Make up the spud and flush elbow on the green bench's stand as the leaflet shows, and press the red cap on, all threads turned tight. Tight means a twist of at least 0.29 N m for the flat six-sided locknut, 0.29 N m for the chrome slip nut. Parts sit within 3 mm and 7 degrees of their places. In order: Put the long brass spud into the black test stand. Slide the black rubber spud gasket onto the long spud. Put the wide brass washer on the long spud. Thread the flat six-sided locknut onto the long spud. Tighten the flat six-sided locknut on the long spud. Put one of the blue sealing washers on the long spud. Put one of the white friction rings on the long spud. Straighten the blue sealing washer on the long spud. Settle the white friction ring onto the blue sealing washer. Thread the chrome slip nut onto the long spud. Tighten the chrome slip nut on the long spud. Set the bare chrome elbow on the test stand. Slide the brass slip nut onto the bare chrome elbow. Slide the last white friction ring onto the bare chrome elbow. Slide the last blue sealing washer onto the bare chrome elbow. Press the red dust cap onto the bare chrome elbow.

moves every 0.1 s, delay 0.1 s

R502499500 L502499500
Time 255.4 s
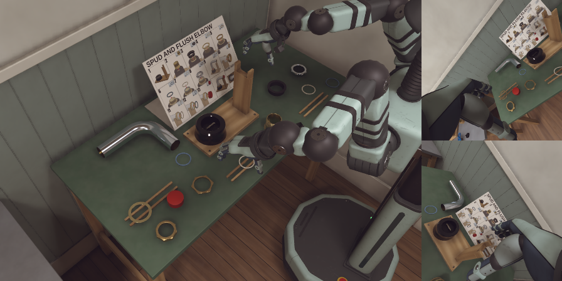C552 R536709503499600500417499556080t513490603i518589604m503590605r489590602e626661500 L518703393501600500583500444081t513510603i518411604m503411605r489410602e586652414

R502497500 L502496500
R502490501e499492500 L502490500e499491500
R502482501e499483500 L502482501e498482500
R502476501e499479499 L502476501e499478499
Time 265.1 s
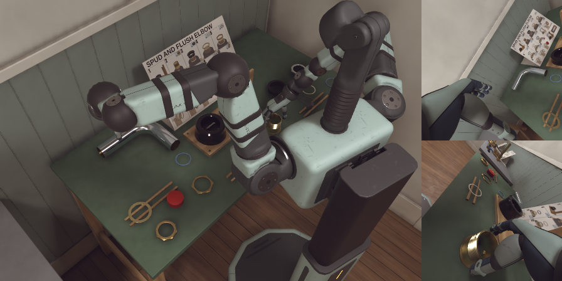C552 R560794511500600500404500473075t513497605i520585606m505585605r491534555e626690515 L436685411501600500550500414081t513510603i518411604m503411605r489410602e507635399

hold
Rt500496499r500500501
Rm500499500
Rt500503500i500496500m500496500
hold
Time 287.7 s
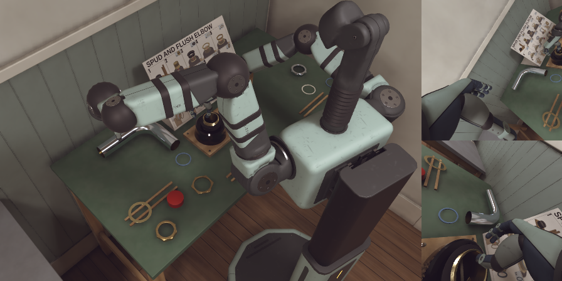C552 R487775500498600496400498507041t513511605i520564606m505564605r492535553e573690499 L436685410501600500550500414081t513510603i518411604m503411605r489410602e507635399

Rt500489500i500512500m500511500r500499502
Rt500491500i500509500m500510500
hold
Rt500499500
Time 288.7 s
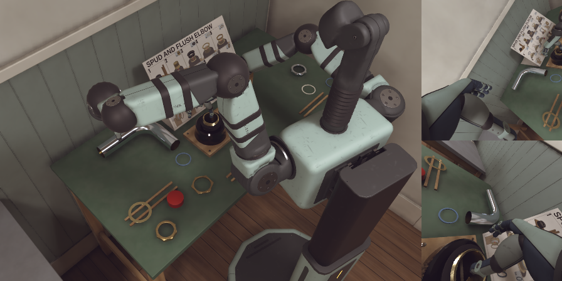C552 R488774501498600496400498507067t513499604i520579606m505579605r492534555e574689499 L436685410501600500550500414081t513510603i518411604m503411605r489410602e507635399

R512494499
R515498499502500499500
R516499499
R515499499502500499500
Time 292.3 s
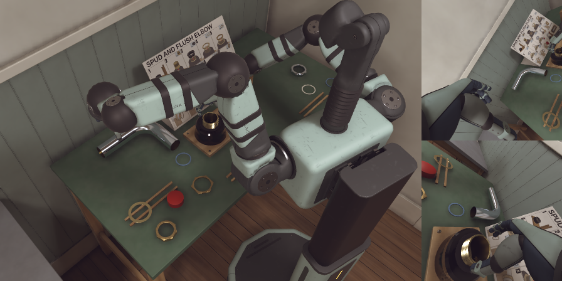C552 R497772500501600499400501507067t513499604i520579606m505579605r492534555e579683502 L436685410501600500550500414068t513510603i515411604m503448593r490444598e507635399

hold
Lr501499491
Lr501499497
R506497500 L501504500t500497501i500503501
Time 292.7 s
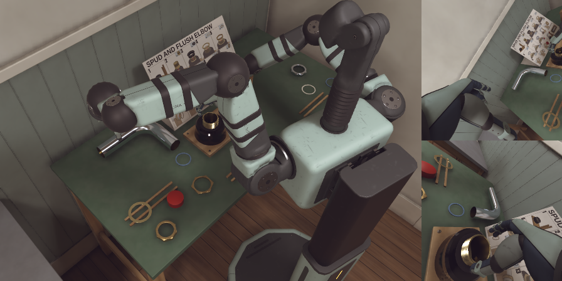C552 R497772500501600499400501507067t513499604i520579606m505579605r492534555e579683502 L436685410501600500550500414061t513511603i513411604m505463563r492466557e507635399

R514495500500499501500 L501513501500499500500t500493501i500506501r500500499e501501502
R525492500500497501500 L500525502501498501500t500491499i499509498e501502507
R536488499500495500500 L500536503501497501500t500490494i500510493
R545489500500493500500 L499544504501497501500t500490489i500510489
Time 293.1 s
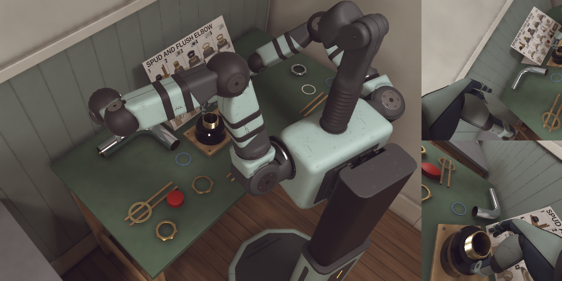C552 R502771500500600499400500505067t513499604i520579606m505579605r492534555e584680503 L435692411501600501552500414051t513504604i513418605m505463562r492466556e507635400

R549495502500491500500 L499549504501497502500t500490488i500509489
R549504502500491500500 L498551504501497502500t500490491i500509493
R546515500500492500500e534507513 L498550504501496501500t501489496i501509497
R542523498500493500500e529514513 L497551504502496501500t501489498i501510499
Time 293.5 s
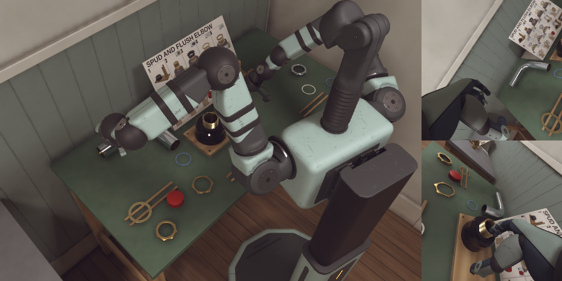C552 R522769501500600500400500493067t513499604i520579606m505579605r492534555e600675508 L434712413499600502556503417031t513491592i513432592m505463562r492466556e501639408

R537526497500494500500e523517511 L498551504502497501500t501490500i501510500
R530524496500495500500 L498551504501497502500t501492500i501505500
R521518497500497500500 L497551504501496502500t500496500i500503500
R512509498 L497550504501496501500t500502499i501504498m500500499r500500499
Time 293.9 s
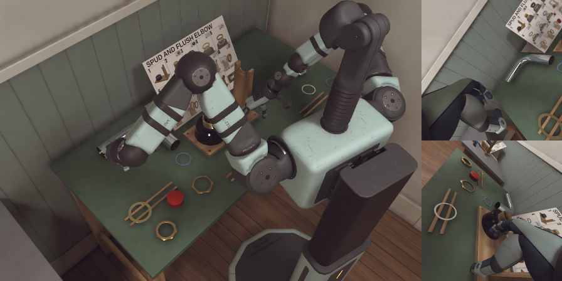C552 R538780500500600500401500484067t513499604i520579606m505579605r492534555e611681513 L433735415497600504560505420013t514479591i514443592m505463562r492466556e489646412

R506504498500499500500 L498551504502496501500t499505500i500501500m499500500r500501500e467530505
L498551504502496502500t500501500i500501501r500501500
L498551504501496501500t501497500i500500501
L498550504501497501500t500497499i500502499
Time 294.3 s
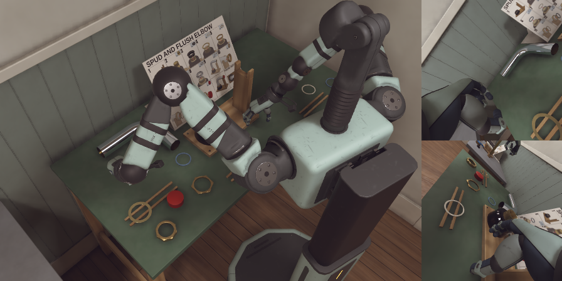C552 R541782499500600500402500482067t513499604i520579606m505579605r492534555e613683514 L431758417495600506565508424014t514480591i515444591m505463562r492467556e475658413

R501499500 L498551504502497502500t500492497i501509496m501500498r500499498
L498548505502497502500t500499500i499500500m501500500r500499500
L499545504501497501500t500499500i500501500
L499537503501497501500t500502502i499496502r500500501
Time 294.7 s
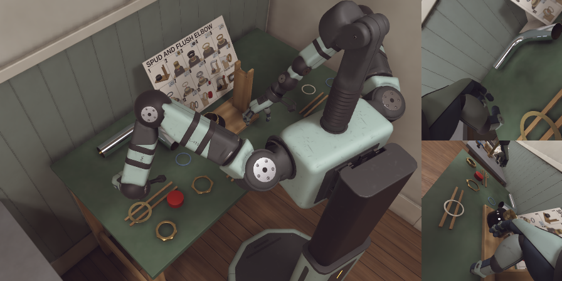C552 R541782500500600500402500482067t513499604i520579606m505579605r492534555e613683513 L430780419493599508568511428005t514474589i515449590m505464561r492466554e463675411

L500526502501498501500t500501501
L501515501
hold
L501499500500499500500
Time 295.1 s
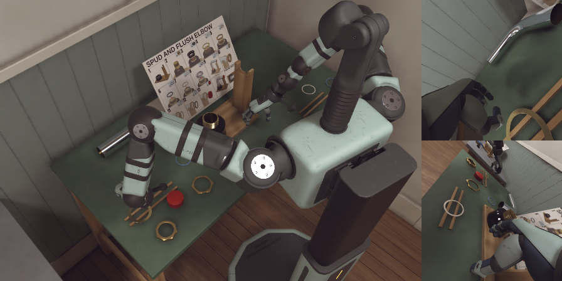C552 R541782500500600500402500482067t513499604i520579606m505579605r492534555e613683513 L429793420492599509570512430009t514476591i515446592m506463562r492466555e459686410

hold
L502499500
hold
hold
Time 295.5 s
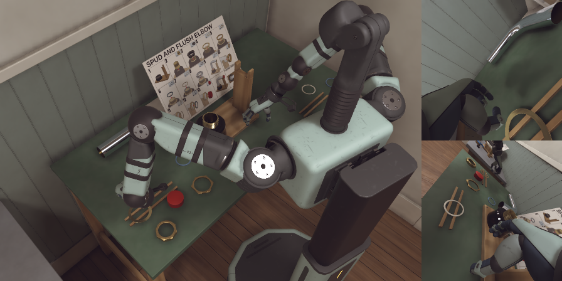C552 R541782500500600500402500482067t513499604i520579606m505579605r492534555e613683513 L429793420492599508571512430009t514476591i515445592m506463562r492466555e459686410

hold
hold
hold
L502498499
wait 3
L502506498
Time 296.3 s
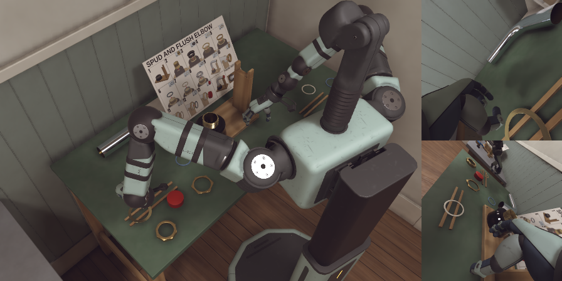C552 R541782500500600500402500482067t513499604i520579606m505579605r492534555e613683513 L429793420492599508571512430009t514476591i515445592m506463562r492466555e459686410

L504513497
L505519496500501501500
L504521495
L503518496
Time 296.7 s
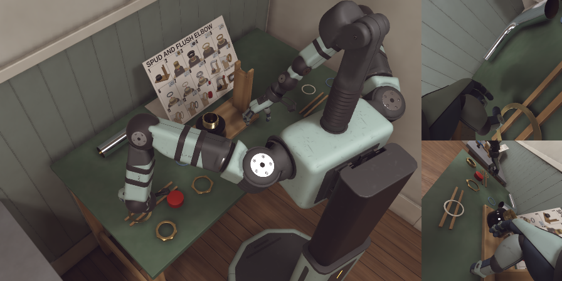C552 R541782500500600500402500482067t513499604i520579606m505579605r492534555e613683513 L431800419491599508570512430009t514476591i515445592m506463562r492466555e457691409

L502512499
L501508501
L499505503
L497502504
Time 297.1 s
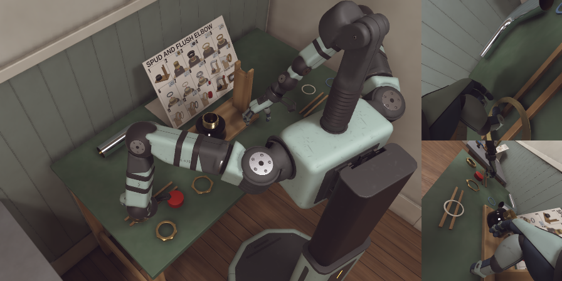C552 R541782500500600500402500482067t513499604i520579606m505579605r492534555e613683513 L431805419491599508570512430009t514476591i515445592m506463562r492466555e456697408

L495500506
L497499504
hold
hold
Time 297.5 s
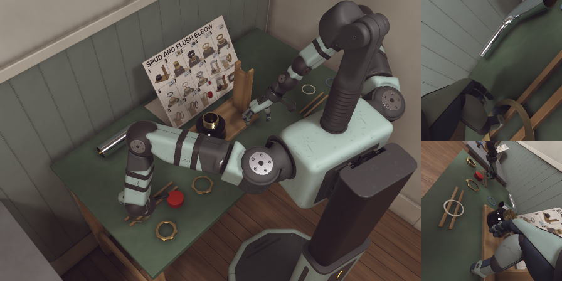C552 R541782500500600500402500482067t513499604i520579606m505579605r492534555e613683513 L429806421491599508570512430009t514476591i515445592m506463562r492466555e456697409

hold
L501500500
L501501500
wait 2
Lt500498500i500502500
Lt500495500i500505500
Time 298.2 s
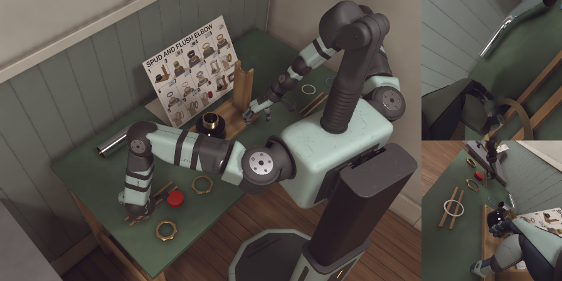C552 R541782500500600500402500482067t513499604i520579606m505579605r492534555e613683513 L429806421491599508570512430009t514476591i515445592m506463562r492466555e456697409

hold
Li500505500
Li501505500
Li501505500
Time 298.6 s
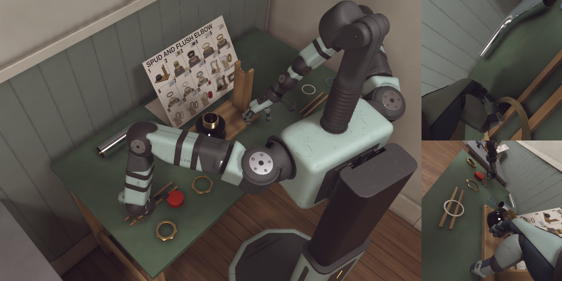C552 R541782500500600500402500482067t513499604i520579606m505579605r492534555e613683513 L429806421491599508570512430001t514471591i515452592m506463562r492466555e456697409

Lt501497500i501505500
Lt500499500i500501500
Lt500499499i500502498
Lt501496497i501505496m500500498r500500498
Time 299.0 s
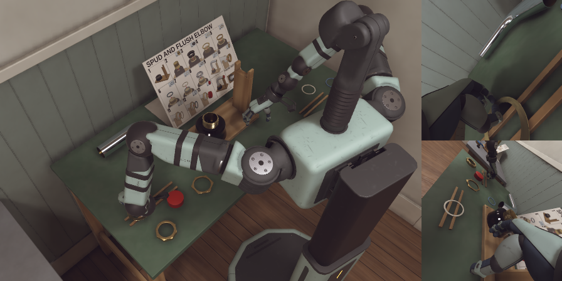C552 R541782500500600500402500482067t513499604i520579606m505579605r492534555e613683513 L429806421491599508570512430000t514471591i516454593m506463562r492466555e456698409

Lt501494496i501507495m500500497
Lt501494497r500500497
Lm500500497
Lr500500498
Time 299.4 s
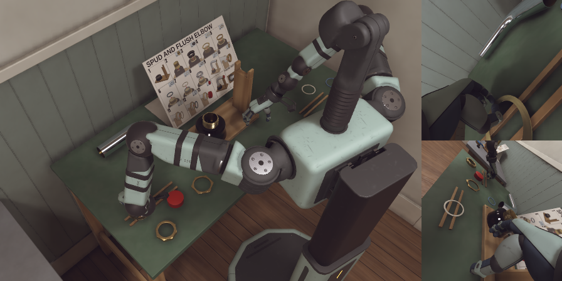C552 R541782500500600500402500482067t513499604i520579606m505579605r492534555e613683513 L429806421491599508570512430000t515471590i515454592m506463559r492466553e456698409

Lm500500497r500500498
hold
L501496499m500500497r500500498
L501493499
L502492500m500500498r500500498
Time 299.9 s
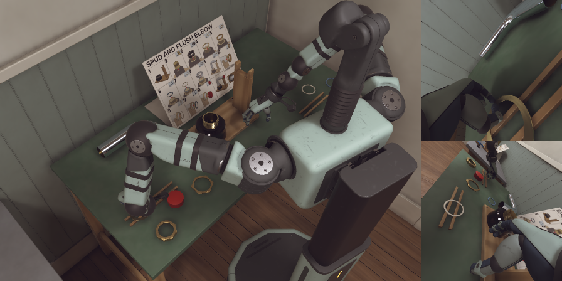C552 R541782500500600500402500482067t513499604i520579606m505579605r492534555e613683513 L429805420491599508570512430000t515471590i516454592m506463555r492466550e456697408

L502491500
L501487500
L501483500m500499499r500499499
L502483499
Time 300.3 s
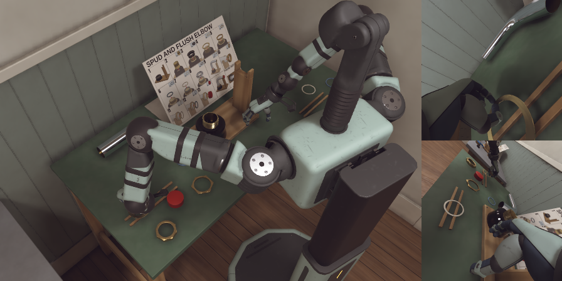C552 R541782500500600500402500482067t513499604i520579606m505579605r492534555e613683513 L429801421491599509570512430000t515471590i516454592m506463554r492466549e456694409

L501485499
L501491499
Lt499494497i501507496r500499499
hold
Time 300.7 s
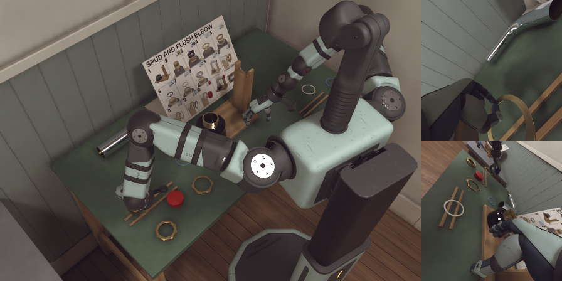C552 R541782500500600500402500482067t513499604i520579606m505579605r492534555e613683513 L429796421491599508570512430000t515471590i516454592m506462553r492465548e458688409

hold
hold
R508499503 L507497507
R517499508 L514495515
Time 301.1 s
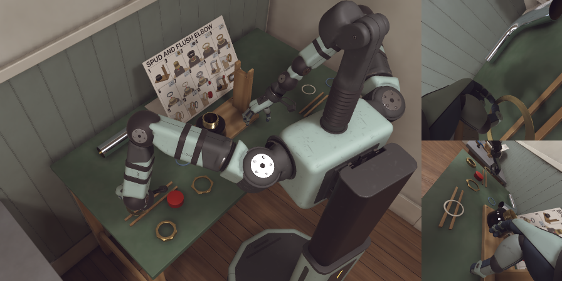C552 R541782500500600500402500482067t513499604i520579606m505579605r492534555e613683513 L429796421491599508570512430000t515471590i516454592m506462553r492464547e458688409

R527500515 L523491525
R533500519 L529489533499501500500
R536500520 L533488537
R534500518 L533488538
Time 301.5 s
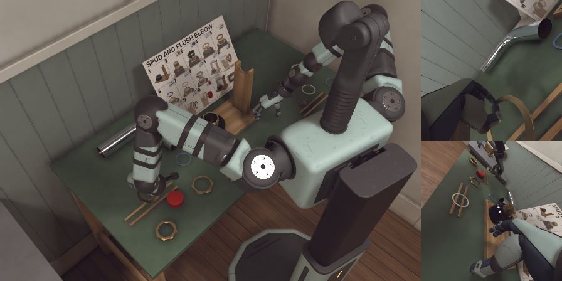C552 R553782506500600500402500482067t513499604i520579606m505579605r492534555e623682513 L439793433491599508569512429000t515471590i516454592m506462553r492464547e462683417

R526499514 L533488539500501500500
R517499509 L533488539499501500500
R508500504 L532486539499501500500
R503500501 L531484539
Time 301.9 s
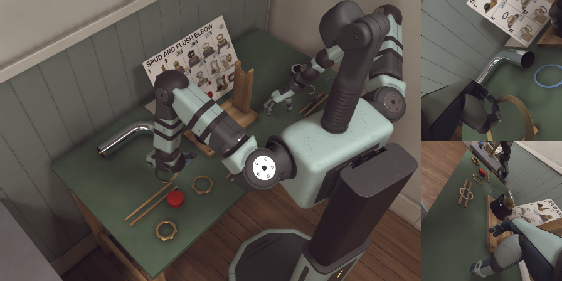C552 R563782512499600500402500482067t513499604i520579606m505579605r492534555e633682512 L453788451491599507569511428000t515471590i516454592m506462553r492464547e474675431

L528481539499501500500
L527479540
L524477539e547483516
L524476539500501500500e544484511
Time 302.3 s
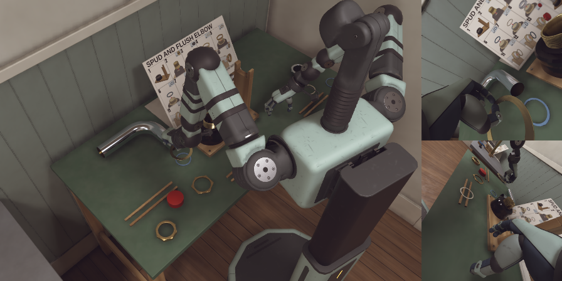C552 R563782512500600500402500482067t513499604i520579606m505579605r492534555e633682512 L466778471491599507568511427000t515471590i516454592m506462553r492464547e499664444

L524478540499501500500e536487506
L525482542499501500500e522491501
L526491542500501500500e509501503
L527500542500502499500e503510509
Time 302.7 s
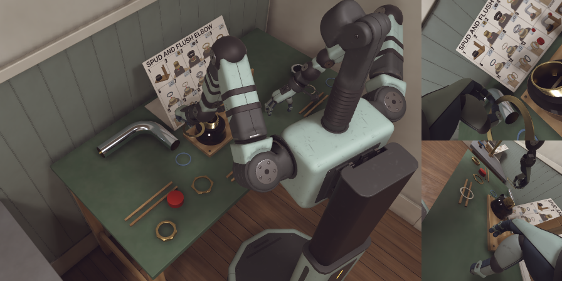C552 R563782512500600500402500482067t513499604i520579606m505579605r492534555e633682512 L478771489491599506566510426000t515471590i516454592m506462553r492464547e510660446

L527508539499502499500e498517513
L525511535e501521515
L518509525500501500500e500518511
L513506516e496514507
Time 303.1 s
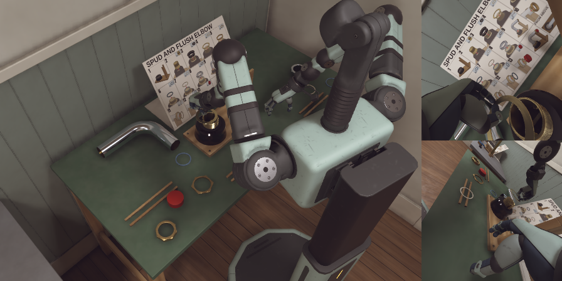C552 R563782512500600500402500482067t513499604i520579606m505579605r492534555e633682512 L487774504492600505565509425000t515471590i516454592m506462553r492464547e510666450

L506502507e495508503
hold
hold
hold
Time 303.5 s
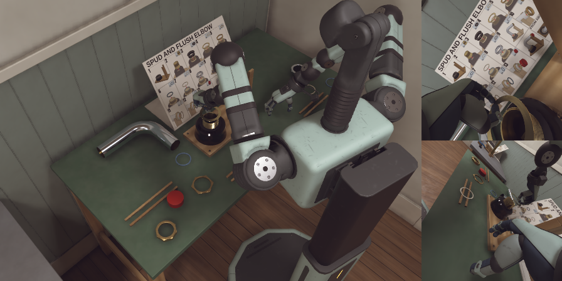C552 R563782512500600500402500482067t513499604i520579606m505579605r492534555e633682512 L489775507492600505565509424000t515471590i516454592m506462553r492464547e509669452

hold
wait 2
R498500498 L498500498
hold
hold
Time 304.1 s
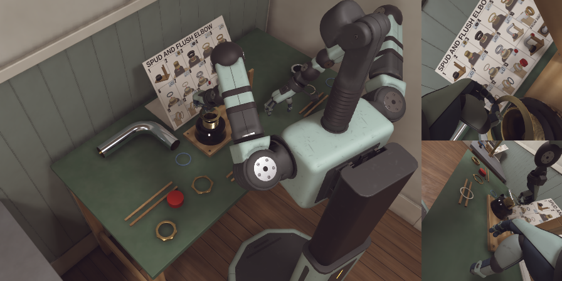C552 R563783512500600500402500482067t513499604i520579606m505579605r492534555e633682512 L489776507492600505565509424000t515471590i516454592m506462553r492464547e509669451

hold
hold
L501502496504500504500e499507504
L501505495507500508500e500514508
L501508495506500508500e500517509
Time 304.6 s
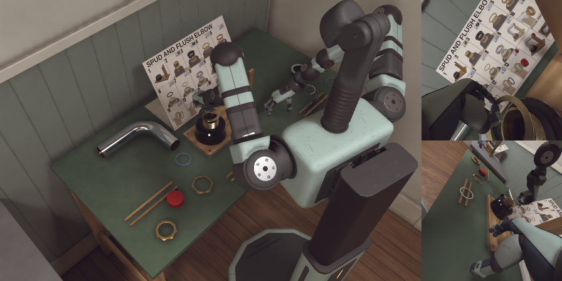C552 R563783512500600500402500482067t513499604i520579606m505579605r492534555e633682512 L489776507490599507564512424000t515471590i516454592m506462553r492464547e509670452

L501508497504500505500e498515507
L500507498e495512504
L499506499501500501500e492510502
L499503499
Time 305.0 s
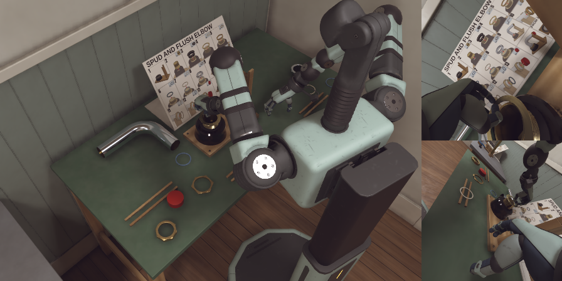C552 R563783512500600500402500482067t513499604i520579606m505579605r492534555e633682512 L489780506482597513563522426000t515471590i516454592m506462553r492464547e507677455

hold
hold
hold
Lt499497499i501504498
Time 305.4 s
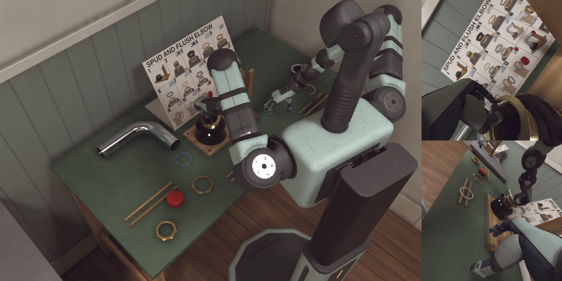C552 R563783512500600500402500482067t513499604i520579606m505579605r492534555e633682512 L489780506481597513563523426000t515471590i515454592m506462553r492464547e507677455

Lt501500500i500501500
Lt500501500i500499500
hold
Lt500502500i500498500
Lt500502500i500498500
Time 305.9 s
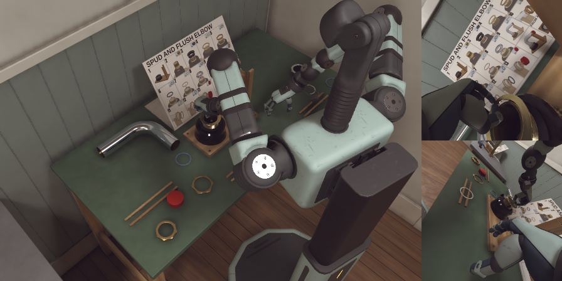C552 R563783512500600500402500482067t513499604i520579606m505579605r492534555e633682512 L489780506481597513563523426001t515471590i515453592m506462553r492464547e507677455

Lt499506501i499495500
Lt499509501i499492499m500501504r500501504
Lt499509501m500500505r500502505
Lt500507500m500500505r500502506
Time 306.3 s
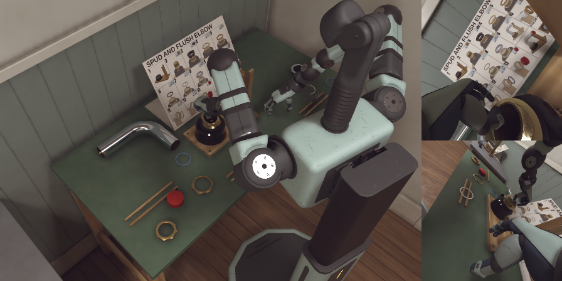C552 R563783512500600500402500482067t513499604i520579606m505579605r492534555e633682512 L489780506481597514563523426011t514478591i515447592m506463555r492465549e507677455

Lt500501500m499500505r500501505
Lt500497499m499501504
Lt500495499
Lt501496500
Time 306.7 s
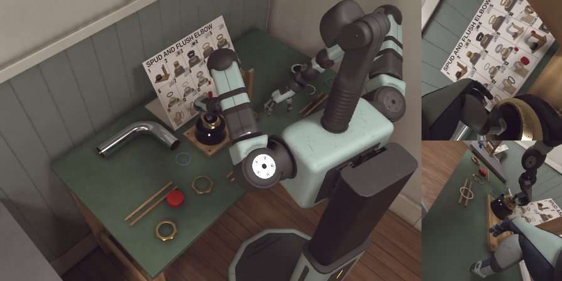C552 R563783512500600500402500482067t513499604i520579606m505579605r492534555e633682512 L489780506481597513563523426014t514480590i514444591m505464561r492466555e507677455

Lm500500501
L499500499t500499500
L499500500
hold
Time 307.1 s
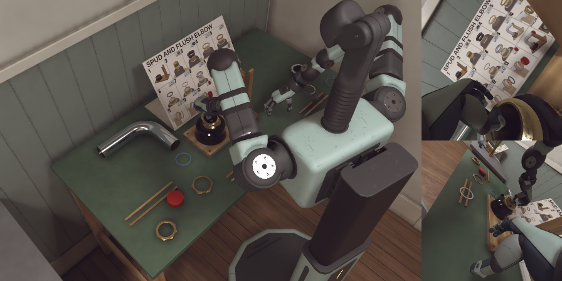C552 R563783512500600500402500482067t513499604i520579606m505579605r492534555e633682512 L489780506481597514563523426010t514477590i514444591m505464562r492466555e507677455

L499498499
L500494498
L500491498
L500491498
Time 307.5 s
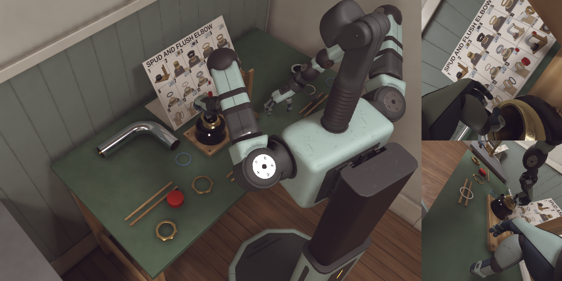C552 R563783512500600500402500482067t513499604i520579606m505579605r492534555e633682512 L489779506481597514563523426011t514477590i514444591m505464562r492466555e507676455

L501494498
hold
hold
hold
hold
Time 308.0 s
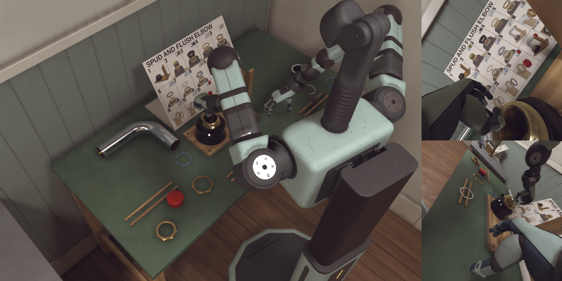C552 R563783512500600500402500482067t513499604i520579606m505579605r492534555e633682512 L489777506481597514563523426011t514477590i514444591m505464562r492466555e507674454

hold
L499494498
L499489498
L500488499
L500489499
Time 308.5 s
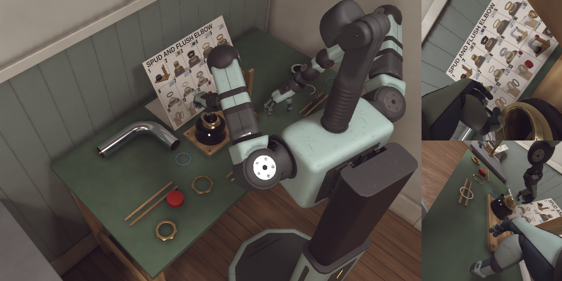C552 R563783512500600500402500482067t513499604i520579606m505579605r492534555e633682512 L489774506481597514563523426011t514477590i514444591m505464562r492466555e507673453

L500493499
hold
hold
hold
Lt503498501i500497502m500500501
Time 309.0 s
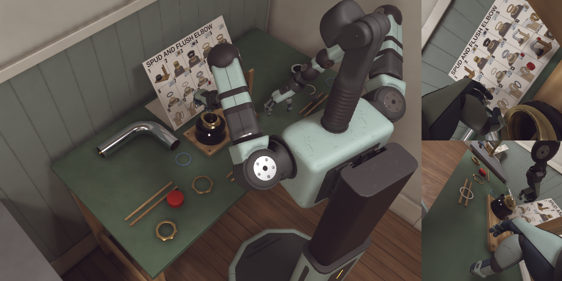C552 R563783512500600500402500482067t513499604i520579606m505579605r492534555e633682512 L489772506481597514563523426011t514477590i514444591m505464562r492466555e507670451

Lt521488502i499487507m500499512r500501506
Lt536473496i501462506m498475539r499494528
Lt537459484i504446493m498431537r496459545
Lt519452474i506452483m499415512r495421527
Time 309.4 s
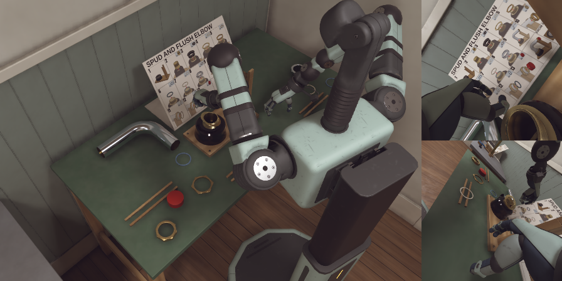C552 R563783512500600500402500482067t513499604i520579606m505579605r492534555e633682512 L489772506481597514563523426013t542461591i514418600m504454591r491466574e507670451

Lt497458473i508473484m501436488r495422500
Lt489474482i505490491
Lt492489492i503499499m500493495
Lt498502504i502505505m500515509r500505503
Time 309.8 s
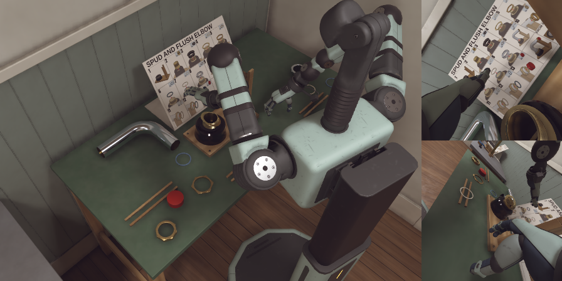C552 R563783512500600500402500482067t513499604i520579606m505579605r492534555e633682512 L489772506481597514563523426022t549414562i522381583m504376591r486383586e507670451

Lt494510512i502515512m500563512r502545515
Lt487516515i502520514m501587480r505580494
Lt481515511m501567451r505573460
Lt484511506i501508504r504540452
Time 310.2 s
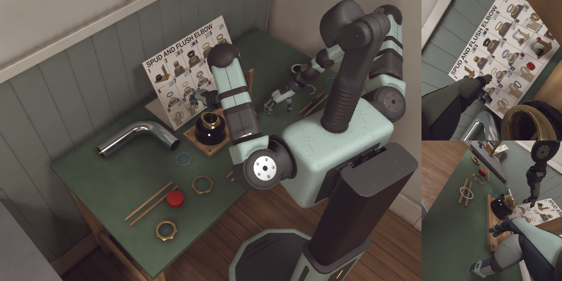C552 R563783512500600500402500482067t513499604i520579606m505579605r492534555e633682512 L489772506481597514563523426000t540425576i524400599m504455591r490448594e507670451

Lt491505502r501509470
Lt497503501i500501500m500499494
Lt500503501i500500499m500499498r500499495
L500499494498500498500t500502500r500499496
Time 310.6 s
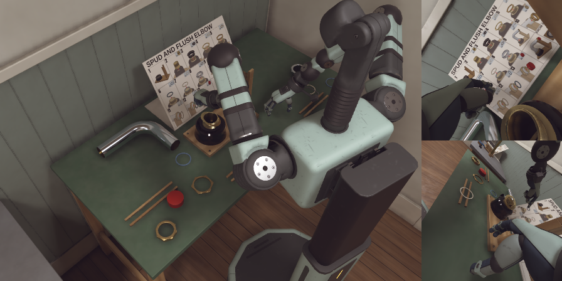C552 R563783512500600500402500482067t513499604i520579606m505579605r492534555e633682512 L489772506481597514563523426000t527433579i524409603m505466555r492470553e507670452

L501498488495500495500m500500499
L503497481491500491500
L504496473487500487500
L505496469486500484500
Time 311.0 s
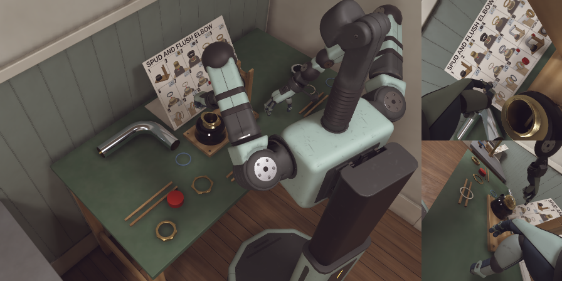C552 R563783512500600500402500482067t513499604i520579606m505579605r492534555e633682512 L490771500491600503564508424000t527434579i524410604m505466554r492469549e504667448

L506496468485500484500
L505496472487500486500
R500499499 L504497480490500489500
L502498487494500493500
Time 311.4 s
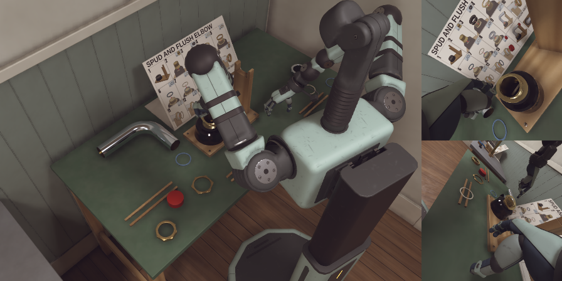C552 R563783512500600500402500482067t513499604i520579606m505579605r492534555e633682512 L494770486515597482562477425000t527434579i524410604m505466554r492469549e492660437

hold
L500499498499500500500
hold
hold
